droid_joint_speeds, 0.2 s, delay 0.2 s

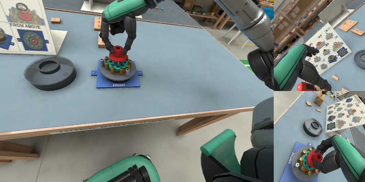R joints 116 64 -72 118 106 -71 -6, 500 -128 906, 1 1 -100, 46 89 2, 21, tips 16 27 124, 24 63 125, 6 64 126, -10 43 56, -22 42 51. L joints 136 64 -62 101 95 -92 21, 530 256 1113, 17 -6 -98, -92 34 -18, 96, tips 15 12 123, 21 -106 124, 4 -106 125, -13 -107 122, -28 -104 102. Torso joints 80. Base. Head -26 35. Camera 235 -39 1084, 47 -36 -80, -41 -90 16

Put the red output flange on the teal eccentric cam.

[-0.02, 0.01, -0.01, 0.02, -0.02, 0.02, 0.00, 0.93, 0.000, 0.000, 0.000, 0.000, 0.000, 0.000, 0.000, 0.000, 0.000, 0.000, 0.000, 0.000, 0.000, 0.000, 0.000, 0.00, 0.00, 0.00, 0.00, 0.00, 0.00, 0.00, 0.00, 0.000, 0.000, 0.000, 0.000, 0.000, 0.000, 0.000, 0.000, 0.000, 0.000, 0.000, 0.000, 0.000, 0.000, 0.000, 0.000, 0.000, 0.000, 0.00, 0.00, 0.00]
